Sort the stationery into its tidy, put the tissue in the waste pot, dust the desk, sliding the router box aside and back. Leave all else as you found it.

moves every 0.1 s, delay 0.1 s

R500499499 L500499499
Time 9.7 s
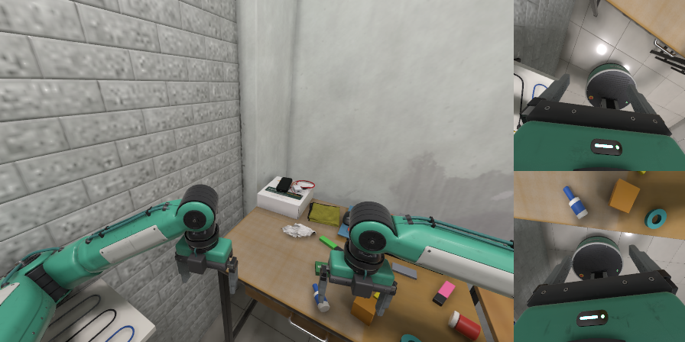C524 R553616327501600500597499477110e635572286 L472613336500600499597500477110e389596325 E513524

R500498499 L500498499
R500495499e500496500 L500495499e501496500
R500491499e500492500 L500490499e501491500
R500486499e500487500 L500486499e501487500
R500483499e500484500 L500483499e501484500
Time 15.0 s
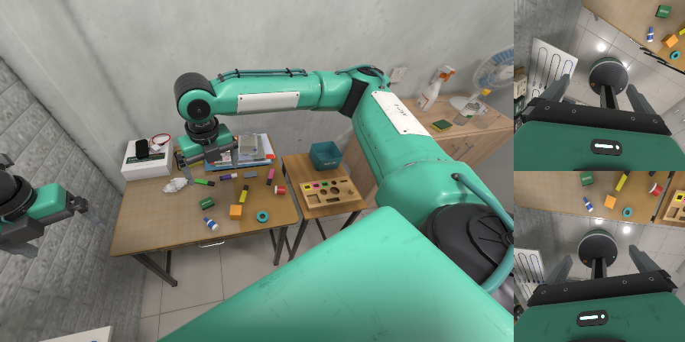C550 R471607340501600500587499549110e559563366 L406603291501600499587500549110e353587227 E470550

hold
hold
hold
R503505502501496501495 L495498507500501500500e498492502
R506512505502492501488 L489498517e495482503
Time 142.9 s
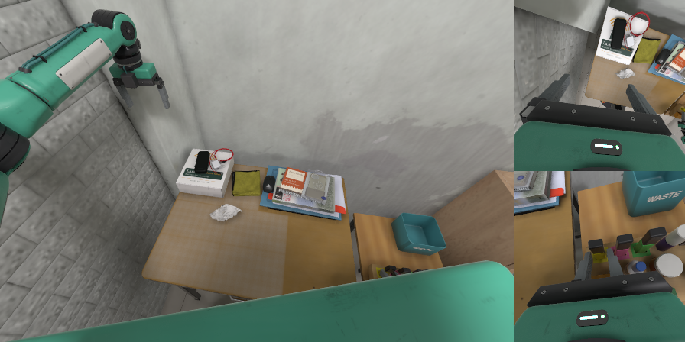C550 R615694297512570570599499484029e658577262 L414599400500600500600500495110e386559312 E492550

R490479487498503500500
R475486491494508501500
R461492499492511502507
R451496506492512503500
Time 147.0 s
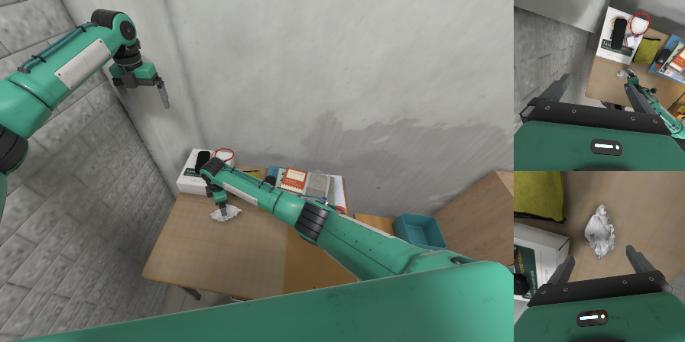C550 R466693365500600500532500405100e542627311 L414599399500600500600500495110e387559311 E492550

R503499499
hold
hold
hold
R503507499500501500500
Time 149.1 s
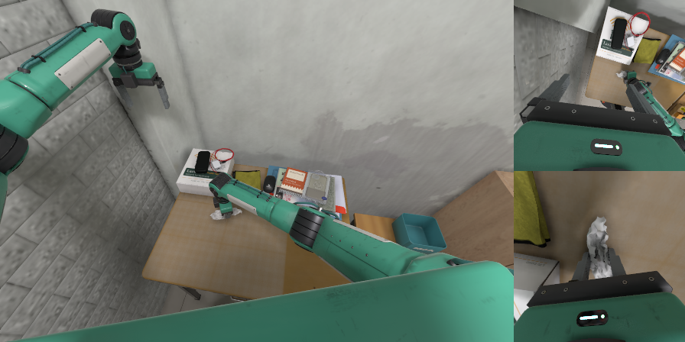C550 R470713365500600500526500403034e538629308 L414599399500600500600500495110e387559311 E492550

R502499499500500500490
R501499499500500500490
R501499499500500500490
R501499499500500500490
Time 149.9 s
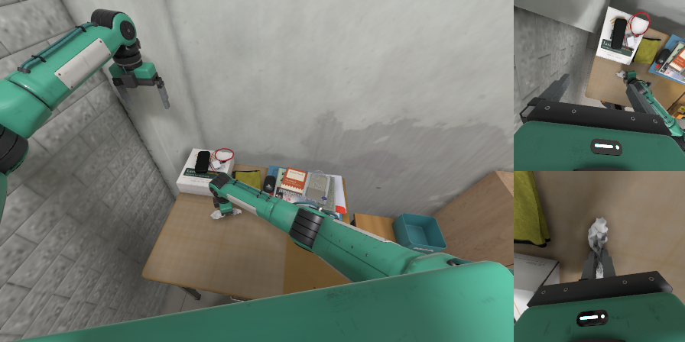C550 R470713365500600500526500403005e538629308 L414599399500600500600500495110e387559311 E492550

R502499499500500500500
R501499499
hold
hold
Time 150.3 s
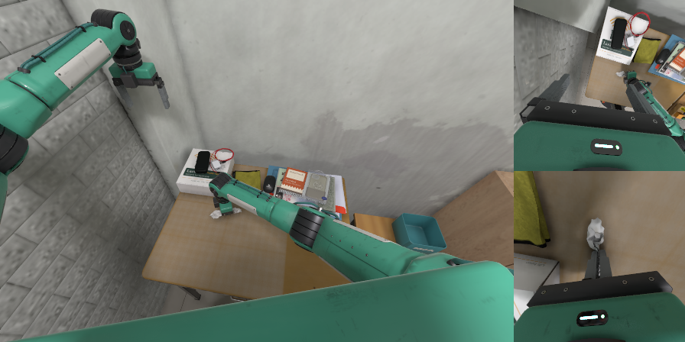C550 R470713365500600500526500403003e538629308 L414599399500600500600500495110e387559311 E492550

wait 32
R501497499
R501489499
R502479499
R502470499
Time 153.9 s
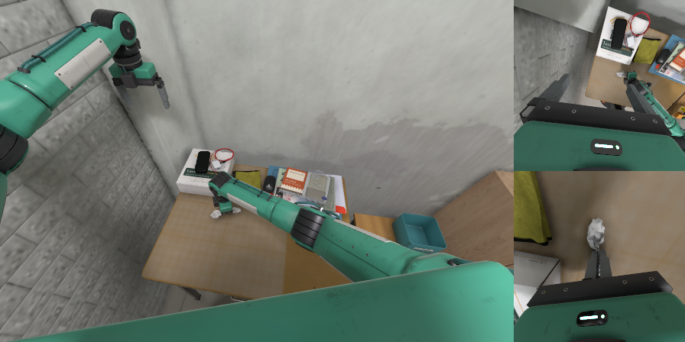C550 R470708365500600500526500403003e540629308 L414599399500600500600500495110e387559311 E492550

R501466498
R501471499
R501480499
R501488499
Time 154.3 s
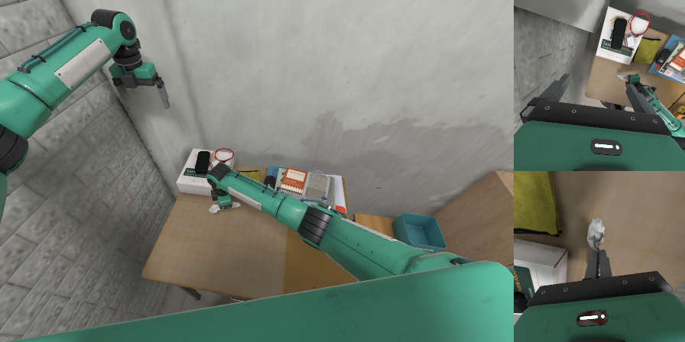C550 R470697365500600500526500403003e544629309 L414599399500600500600500495110e387559311 E492550

R501492499
R501495499
R501496499
hold
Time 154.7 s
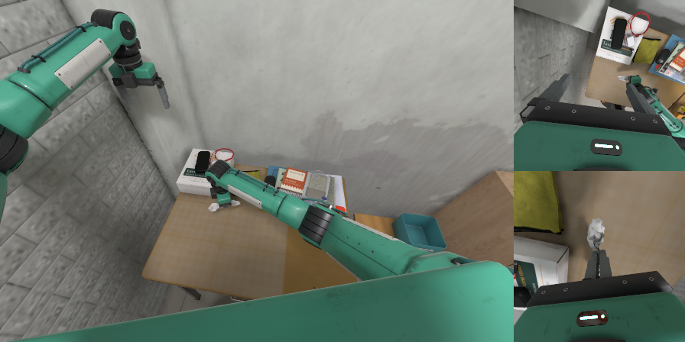C550 R470696364500600500525500403003e544629310 L414599399500600500600500495110e387559311 E492550

hold
hold
R511495498500499500500
R522491496500498500500e523503503
R538491494500497500500e538506501
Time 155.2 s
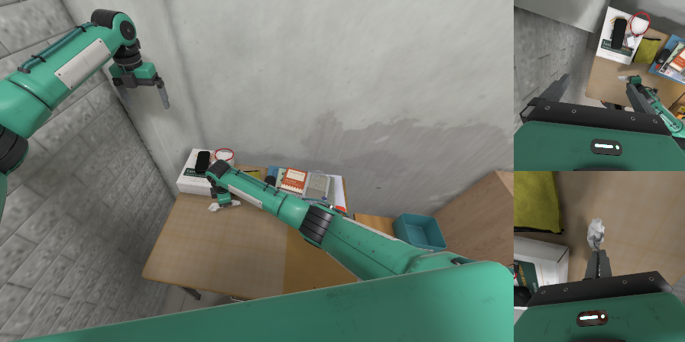C550 R473695364501600500526500404003e550630310 L414599399500600500600500495110e387559311 E492550

R549492493500496500500e547507497
R556494491500496500500e552507493
R556494491500497500500e552505492
R556495491500497500500e550502490
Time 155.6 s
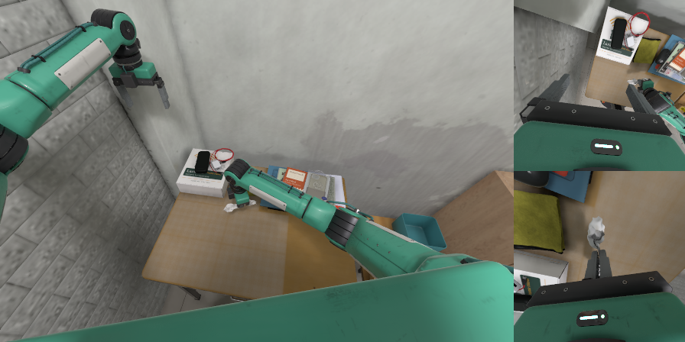C550 R492691361500600501531501405003e571633307 L414599399500600500600500495110e387559311 E492550

R556495492499497500500e549499489
R556495491499497500500e548497488
R556495491500497500500e548495487
R556495492500497500500e547492486
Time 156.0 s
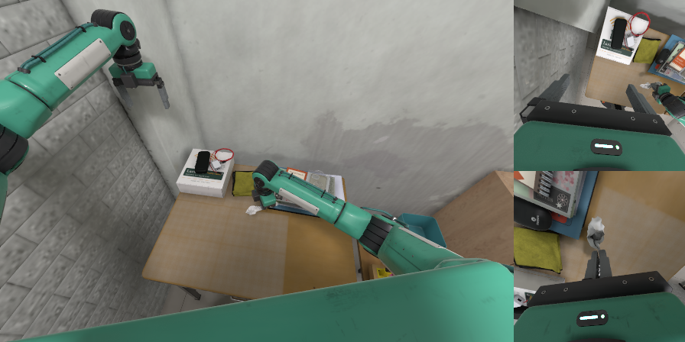C550 R518689358500600501536501407003e592632301 L414599399500600500600500495110e387559311 E492550

R556496492e545489485
R556495492500498500500
R556496491500497499500
R556495491500497499500
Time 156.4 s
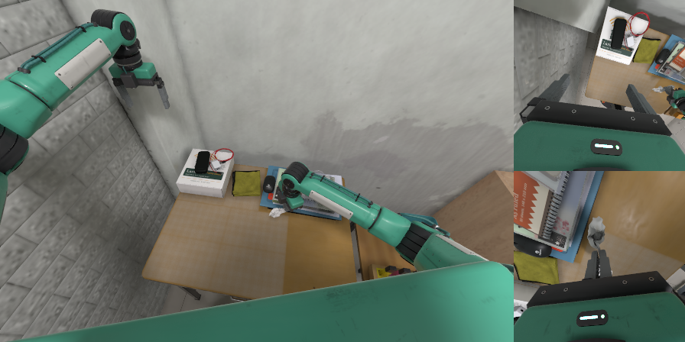C550 R538688355500600501539501408003e612627294 L414599399500600500600500495110e386559311 E492550

R555496491500497500500
R556496491500497500500e540477482
R555496492500497500500e537475483
R556496492500497500500e536474482
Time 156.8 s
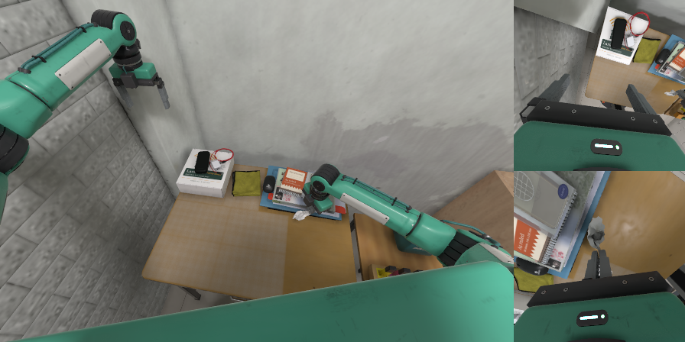C550 R561686352500600501543501410003e629618285 L414599399500600500600500495110e386559311 E492550

R555496491499497500500e532474482
R556496491500497499500e530472482
R555496491500497499500
R554496491500497500500
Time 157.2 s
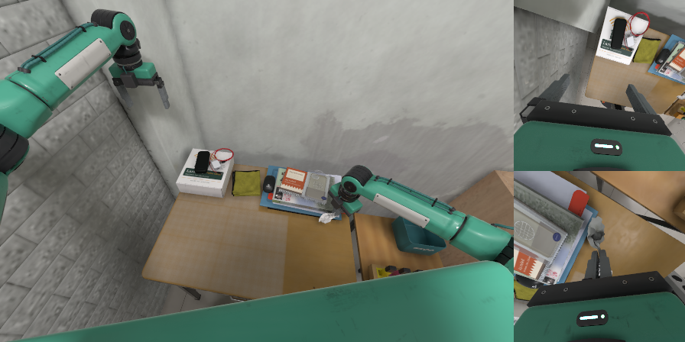C550 R585685348500600500547500412003e643606277 L414599399500600500600500495110e386559311 E492550

R555496491
R555496491500498500500
R556497491500497500500
R555496492500497500500
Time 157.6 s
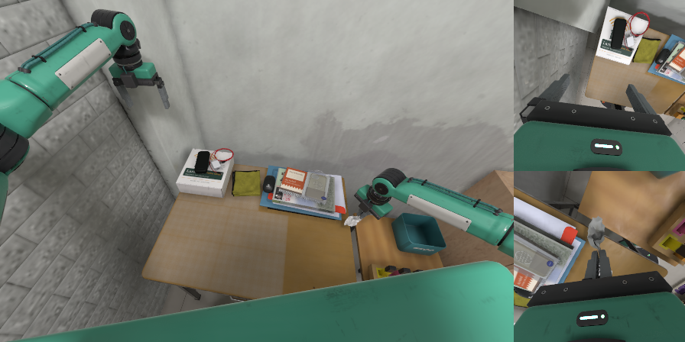C550 R608683345500600500550500414003e652591269 L414599399500600500600500495110e386559312 E492550

R554496492500497499500
R555496491500497499500
R555497491500497500500
R555497491500497500500
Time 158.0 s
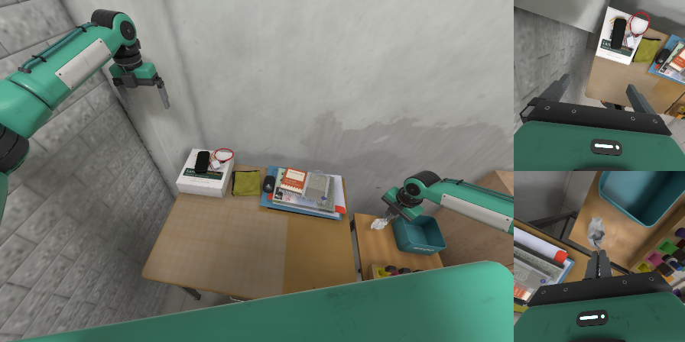C550 R631682342500600500554500416003e657579265 L414599399500600500600500495110e386559312 E492550

R554497491
R551497492501498499500
R544498493501497499500
R532499494
